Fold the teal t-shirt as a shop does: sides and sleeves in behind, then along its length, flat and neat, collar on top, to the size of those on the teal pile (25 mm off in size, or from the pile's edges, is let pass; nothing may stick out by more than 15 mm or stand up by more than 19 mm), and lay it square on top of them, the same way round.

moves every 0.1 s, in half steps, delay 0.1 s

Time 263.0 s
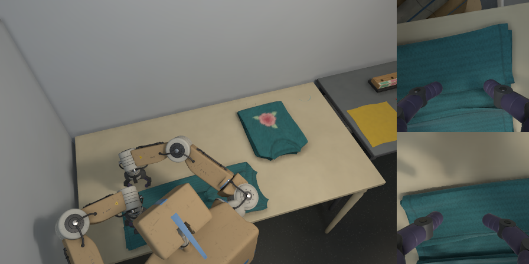C553 R420829415500600500598500521045t500469646i500531647e474744411 L430829370500600500402500479047t500532646i500468646e397737333

B503511533
B501506517
hold
hold
hold
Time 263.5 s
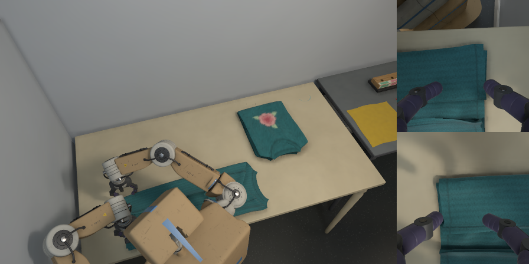C553 R412829410500600500596500528045t500469646i500531647e466744409 L424829365500600500404500473047t500532646i500468646e394737325

hold
hold
hold
R503506497 L501506499
R503514497 L501514499
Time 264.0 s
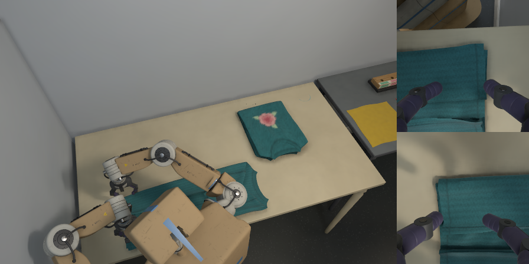C553 R412830409500600500596500527045t500469646i500531647e466744409 L424830365500600500404500473047t500532646i500468646e394738326

R501522499 L501522499
R500528497 L500528497
R502532496 L500534497
R500534497 L501534499
R503538497 L501536499
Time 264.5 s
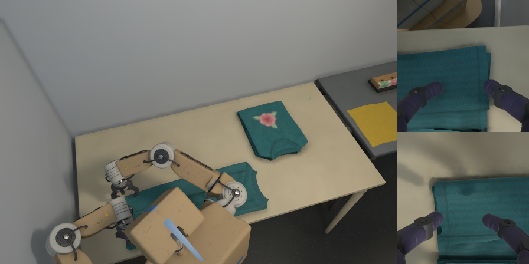C553 R411839409500600500596500527045t500469646i500531647e465750409 L424839365500600500404500473047t500532646i500468646e394744328

R503536497 L499536499
R502534496 L500534497
R500528497 L501530499
R501522499 L501524499
R503518497 L501518499500498500500
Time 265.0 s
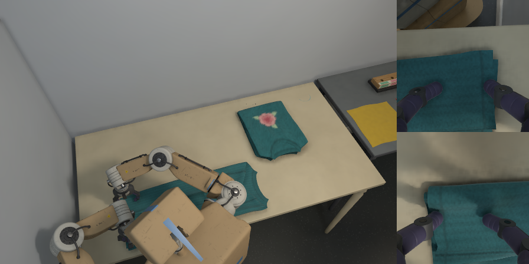C553 R411848409500600500596500528045t500469646i500531647e463756409 L424848365500600500404500473047t500532646i500468646e393750330

R501508499 L501508499
R503504497500498500500
Rt500504499i500494499 Lt500495499i500507499
Rt500512497i500482495 Lt500483496i500524494
Rt500520494i500471490 Lt500473491i500538485
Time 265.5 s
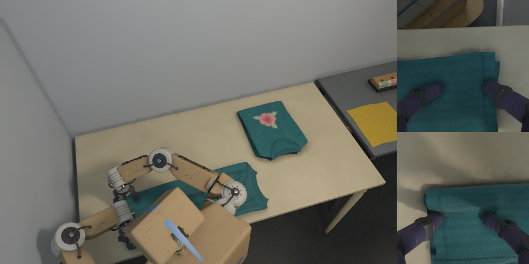C553 R411849409500600500596501528037t500473645i500526645e463756409 L424849365500600500404500472036t500527645i500475645e393751331

Rt500520494i500472490 Lt500474491i500536484
Rt500510498i500486497 Lt500485496i500519493
Rt500502502i500499503 Lt500494500i500507500
Rt500500502i500502503 Lt500496500i500505500
Rt500495503i500508504 Lt500503502i500497502
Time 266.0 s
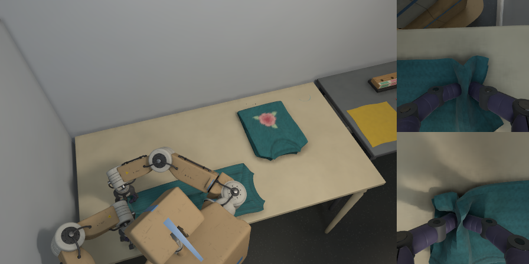C553 R411849409500600500596500528004t500487643i500508642e463757409 L424849365500600500404500472005t500513642i500492642e393751331

Rt500489503i500515504 Lt500510503i500487504
Rt500487503i500516504 Lt500513503i500484504
Rt500487503i500515503 Lt500513503i500484504
Rt500489502i500512502 Lt500511503i500487503
Rt500491502i500511502 Lt500509502i500489502
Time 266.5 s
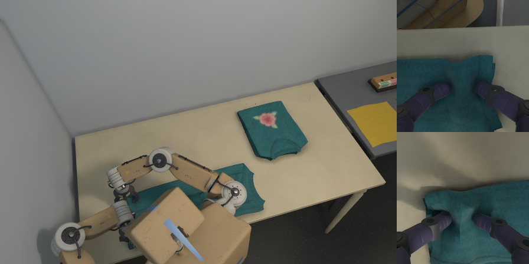C553 R411849409500600500596500528029t500477645i500522645e463756410 L424849365500600500404500472031t500524645i500477646e393751331

Rt500492502i500510502
Rt500502500i500496500 Lt500498500i500504500
Rt500513496i500480494 Lt500486496i500520494
Rt500524491i500466485 Lt500476491i500534485
Rt500524490i500466483 Lt500474489i500537481
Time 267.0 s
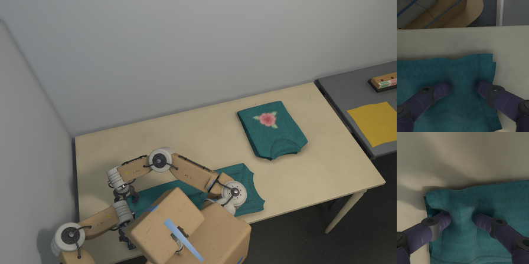C553 R411849409500600500596500528005t500487642i500509641e463757409 L424849365500600499404500472007t500514642i500491641e393751331

Rt500513496i500483493 Lt500486495i500519492
Rt500506500i500492499 Lt500493499i500509498
Rt500502501i500497501 Lt500497500i500504500
Rt500501500i500498500 Lt500498500i500503500
Rt500497501i500503502 Lt500501501i500497502
Rt500493502i500510503 Lt500506503i500491504
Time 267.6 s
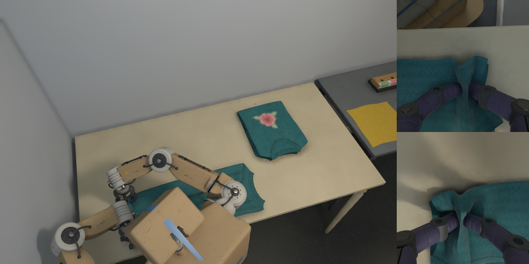C553 R411849409500600500596500528003t500488643i500508643e463757409 L424849365500600500404500472005t500513643i500492643e393751331

Rt500492503i500512504 Lt500507503i500489504
Rt500492503i500511503 Lt500508502i500489503
Rt500492503i500510503 Lt500508502i500490502
Rt500492503i500509503 Lt500507502i500492502
Rt500492502 Lt500506502i500493502
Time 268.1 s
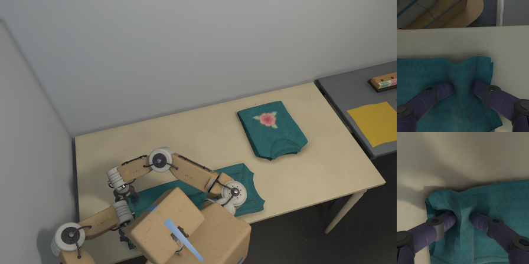C553 R411849409500600500596500528019t500482645i500518646e463756409 L424849365500600500404500472021t500519645i500481646e393751331

Rt500501500i500498500 Lt500498500i500504499
Rt500509497i500487495 Lt500487495i500520492
Rt500516494i500477490 Lt500478490i500533484
Rt500516493i500477489 Lt500478489i500532482
Rt500509497i500487495 Lt500486494i500521490
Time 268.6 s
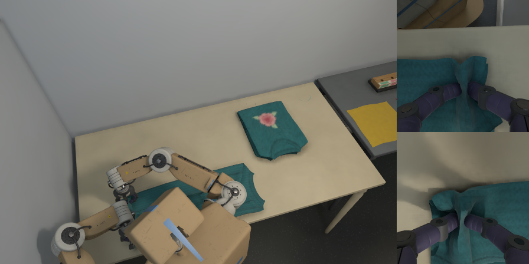C553 R411849409500600500596500528002t500490643i500508642e463757409 L424849365500600500404500472002t500511643i500492642e393751331

Rt500512495i500483492 Lt500483492i500524487
Rt500513494i500481491 Lt500482492
Rt500521489i500471483 Lt500478489i500529482
Rt500522488i500469481 Lt500478488i500531481
Rt500523487i500469480 Lt500477488i500531480
Ri500468479 Li500532480
Lt500477487
hold
R503494500 L501494499i500532479
R506486500 L504486499501500501500
R508476500500500503500 L506476500
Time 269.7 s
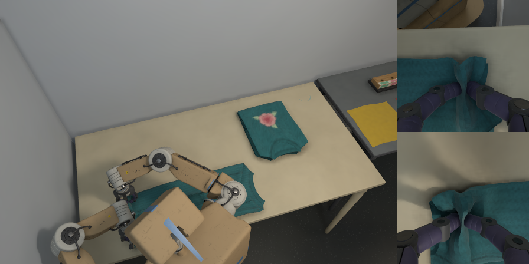C553 R411848409500600500596500528001t500490643i500508643e463756410 L424848365500600500404500472002t500510644i500492643e393750331

R508466500500500506500 L508468500500500503500
R508460500498500504500 L508462500498500504500
R510462502498500504500 L508462500e516472499
R508466500 L508466500499500501500
R507470502499500501500 L508472500499500501500
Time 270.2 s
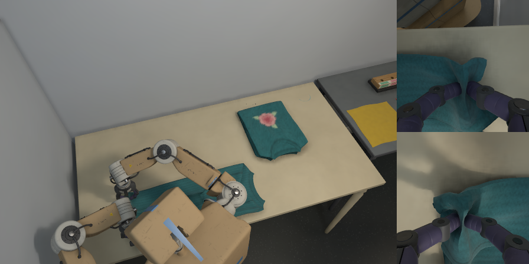C553 R413839410496600499596504528001t500490643i500508643e468749415 L426839366497600499404497472002t500510644i500492643e396743330

R506480500499500501500 L504480499
hold
hold
hold
hold
hold
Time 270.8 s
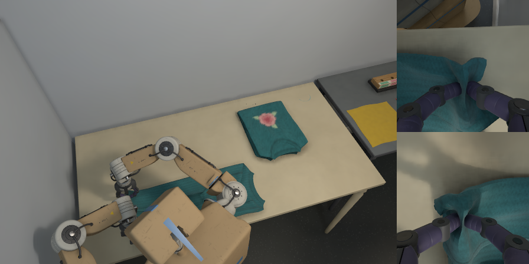C553 R414837410495600498596505528001t500490643i500508643e469747416 L426837366497600499404497472002t500510644i500492643e397742330

R501488499 L501488499500500503500
R501478499500500503500 L501480499
R501472499500500506500 L501474499
R501470501498500504500 L500470500
R501466501497500506500 L500464500500500503500
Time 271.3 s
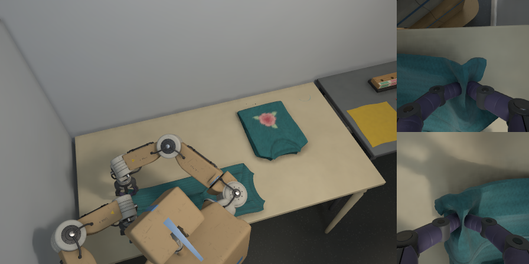C553 R414832410492600498596508528001t500490643i500508643e471744417 L426832366496600499404496472002t500510644i500492643e398739329

R500460500498500507500 L500460500498500504500
R501456499498500507500 L500456500
R500454500498500507500 L500454500500500503500
R500452500498500507500 L497454500498500504500
R500450500498500507500t500523487 L497452500498500504500e523462487
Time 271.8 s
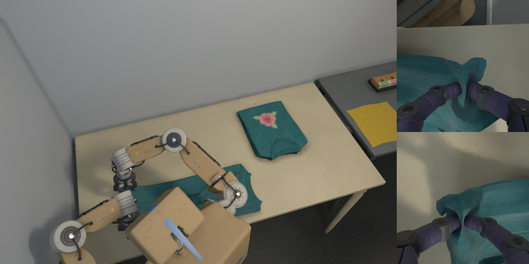C553 R413820411486599496595515528001t500490643i500508643e477738420 L426820367493600498404492472002t500510644i500492643e401732326

R497450500497500506500 L497450500498500504500e529454482
R497448500497500508500 L497448500498500504500e528460483
R496450498497500508500 L494448497498500504500
R493450498498500507500 L493450498498500504500
R493452498498500507500 L492454497498500504500e526472484
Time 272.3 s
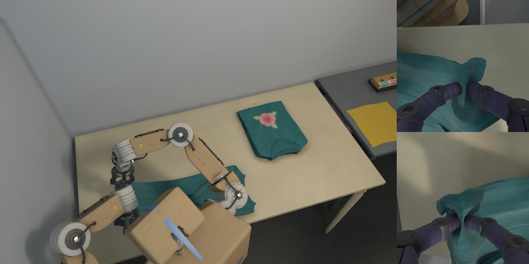C553 R411807411479598494594522528001t500490643i500508643e481732420 L424807367489599497405489472002t500511644i500492643e408722322

R492452497498500507500 L492454497500500506500e533466480
R492458497498500507500 L492458497500500506500e529474484
R490460495498500507500 L489460497498500504500
R492466497498500507500 L490464498498500504500
R492468497 L492468497498500504500
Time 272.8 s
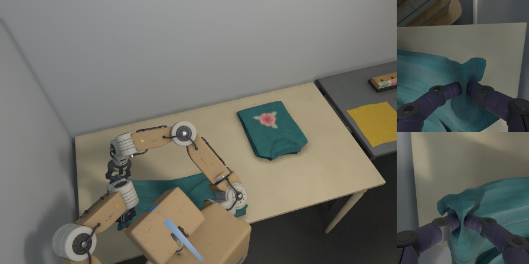C553 R409797411473596492592529527001t500490644i500508643e484728419 L421796367485599496405484473002t500511644i500492643e415715317

R494472497498500504500 L493474495
R496478496498500504500 L493480495500500503500t500476487
R497486497 L497488497
Li500532479
Lt500476486
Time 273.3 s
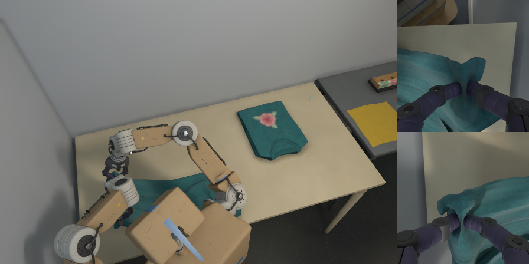C553 R407792411470595491591531527001t500490644i500508643e484726418 L420792367483598495405483473002t500510644i500492643e417713316

hold
hold
hold
R500498497
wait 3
B499499500
B496494500
B491486501
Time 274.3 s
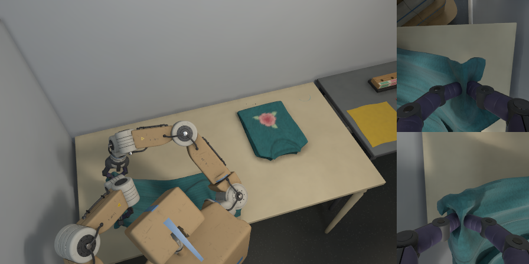C553 R407793411470595491591531527001t500490644i500508643e486726418 L420793367483598495405483473002t500510644i500492643e418713316

B486477501
B481469500
B476463500
B473457500
B470453501
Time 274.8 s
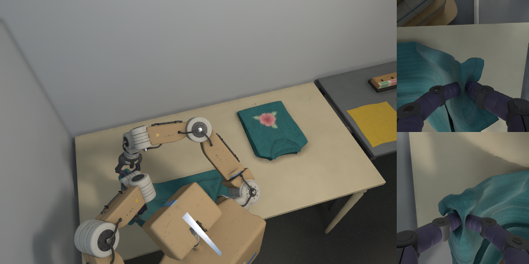C553 R425792416470595491591531527001t500490644i500508643e506726424 L438792372483598495405483473002t500510644i500492643e438713322

R503498500 B469451501
B468450500
B469450500
B470452500
B472456501
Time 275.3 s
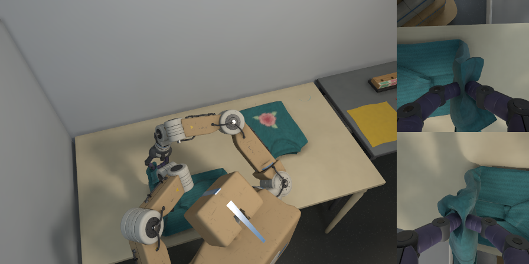C553 R455792424470595491591531527001t500490644i500508643e535726432 L468792380483598495405483472002t500510644i500492643e468713330

B475461501
R497498494 B479467500
B485475500
B490484500
B495492500
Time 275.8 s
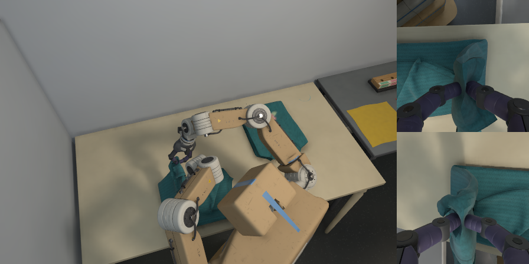C553 R475792430470595491591531527001t500490644i500508643e552727437 L489792386483598495406482472002t500510644i500492643e486713335

hold
hold
hold
hold
hold
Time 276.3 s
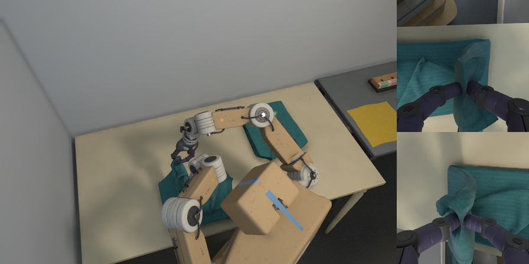C553 R476792430470595491591531527001t500490644i500508643e554726437 L490793386483598495406483472002t500510644i500492643e487713336

L500498497
hold
hold
hold
hold
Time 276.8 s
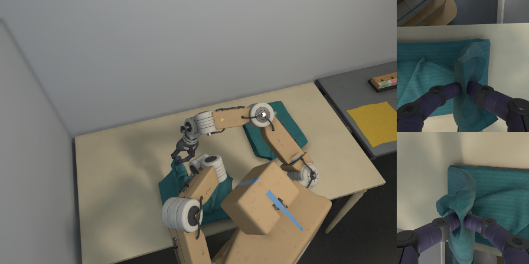C553 R476792430470595491591531527001t500490644i500508643e553726437 L489793386483598495406483472002t500510644i500492643e487713336

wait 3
R510502499501500499500 L510500499502500496500
R518504502 L517504501503500494500
R524506505500500497500 L522508504503500492500
R527508506500500494500 L525510507503500489500
R529512509502500493500 L528510507505500488500
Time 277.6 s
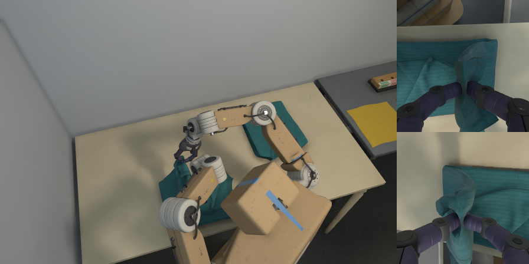C553 R481794432473596492592529528001t500490644i500508643e556726440 L494794388489599497405489472002t500510644i500492643e484715336

R532512509502500493500 L529514506506500486500i500533479
R535516509502502493500 L534516507508500485500
R535518509503502494500 L534518507507500483500
R538522509502500493500 L535522509507500483500i500533478
R538524509502500493500 L535524509507500483500
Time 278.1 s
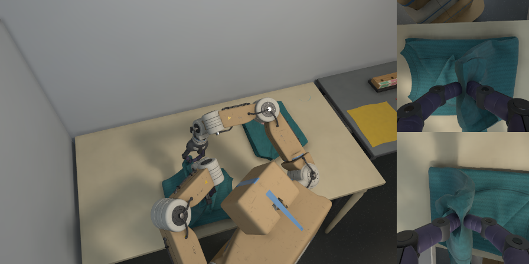C553 R490800435478597494593523527001t500490644i500508643e561727445 L503800391503600503404504472002t500510644i500492644e477720338

R538528509502500493500 L534528507508500485500
R536530508 L535532509506500486500
R535534509502500496500 L534536507505500488500
R535538509502500496500 L534540507506500489500
R535542509500500494500 L532542509506500489500
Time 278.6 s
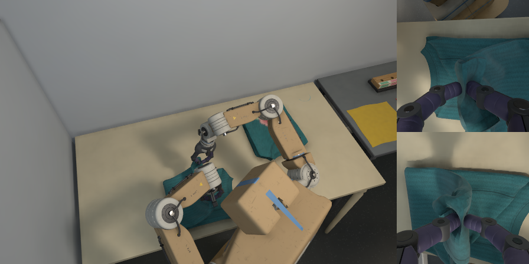C553 R500809438482598495594519528001t500490644i500508643e566731451 L512810394515599508405517472002t500510644i500492644e471728343

R534544507500500494500 L531542507505500488500
R531544507503500494500 L531544507505500488500
R531544507503500494500 L529544506506500489500e491534517
R529540506 L528542504505500490500
R529540506500500497500 L528540504503500492500
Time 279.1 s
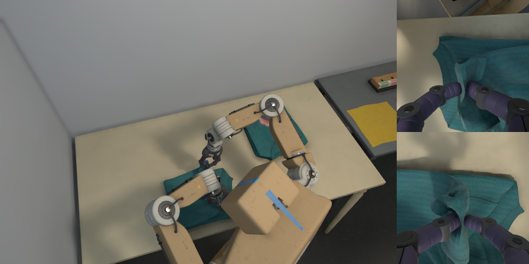C553 R508822441486599496595514528001t500490644i500508643e569737456 L521822397525596512408527473002t500510644i500492644e469738348

R528540507502500496500 L527540506503498492500
R527538506502500496500 L525540507
R522534504 L522536504503500494500
R521534503500500497500 L518534502503500494500
R518532502 L517532501503500494500t500476486
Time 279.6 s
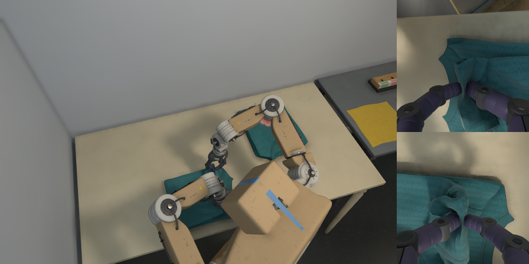C553 R515833444489599497595511528001t500490644i500508643e571743460 L528833399530594514409533473002t500510644i500492644e469747353

R515530502501500499500 L515530502502500496500
R514528501e501512504 L513528502
R511524501 L511524501501500499500
R507518499 L509520498
R507516499 L506518497501500499500
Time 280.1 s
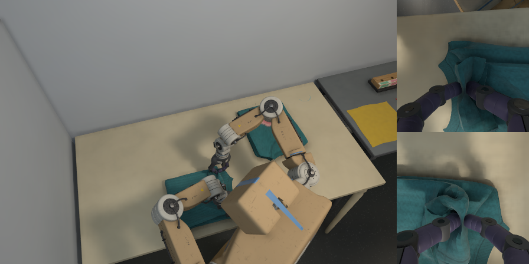C553 R518841445490599497596510528001t500490644i500508643e571747462 L531841400532593515410535474002t500510644i500492644e471754356

R504510499
hold
L500498497
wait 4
R501496499
hold
hold
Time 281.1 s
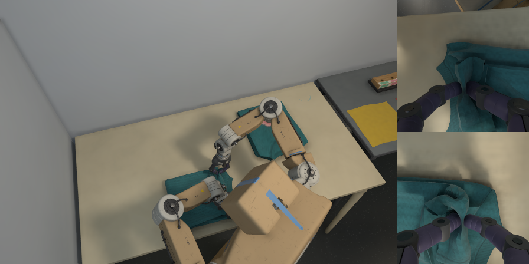C553 R519843445490599497595511528001t500490644i500508643e572748462 L531843400533593515410536474002t500510644i500492644e471755356

hold
R496486496 L494486497
R490474492 L490476495500500503500
R485468492 L486468494498500504500
R483466493 L485464492498500504500
R479462492 L479462492498500504500e496464487
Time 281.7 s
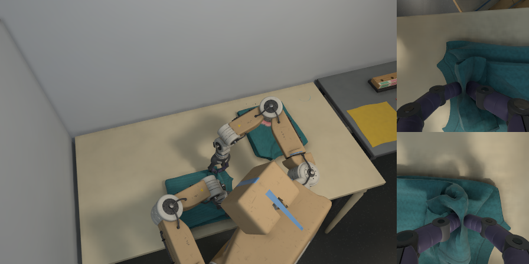C553 R516838444490599497595511528001t500490644i500508643e570745460 L529838400531594514410534474002t500510644i500492644e470750354

R475460490 L475460490498500507500
R470458487500500503500 L471460489495500510500
R465458485 L467458487495500510500
R461456487500500503500 L463456485497500511500
R457454485500500503500 L458454484495500512500
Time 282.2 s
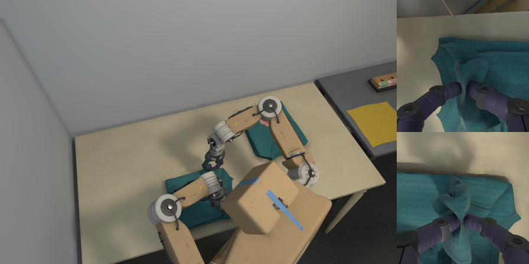C553 R508827442489599497595512528001t500490644i500508643e565739456 L521827397524596512407526473002t500510644i500492644e469740349

R454452482498500504500 L456454484494500514500
R453452483498500504500 L454452485494500514500
R453448483498500507500 L453446483492500515500
R451444482500500508500 L453446483493502517500
R451444482500500508500 L453446483493502517500
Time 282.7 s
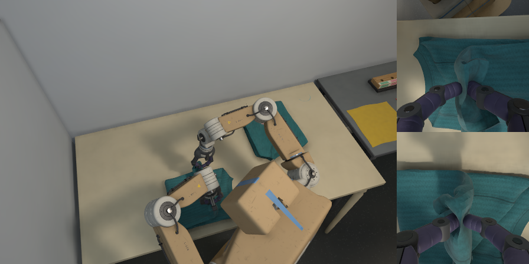C553 R495814438484599495595516528001t500490644i500508643e559734448 L508814393511599506405513472002t500510644i500492644e471728343

R449446482497500508500 L451446482492500518500
R449446482498500510500 L451446482492498518500
R450446483498500510500 L450448483492500518500
R450448483498500510500 L449450482492500518500
R449452482498500513500 L450452483492500518500e542466484
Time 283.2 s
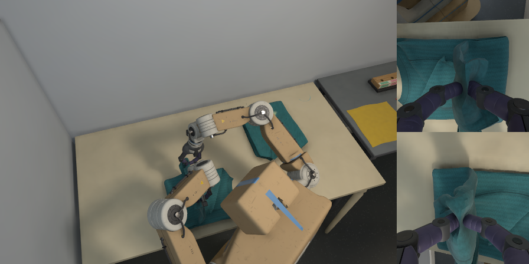C553 R481800433477597493593524527001t500490644i500508643e552729439 L494800389495600500404495472002t500511644i500492644e477718337

R449452482498500515500 L450450483493500519500
R450450483496500517500 L450450483493500519500
R451454485495500518500t500524486 L451456482495500518500e546474485
R451460485495500518500 L451462485495500518500
R453472483496500517500 L453472483495500518500
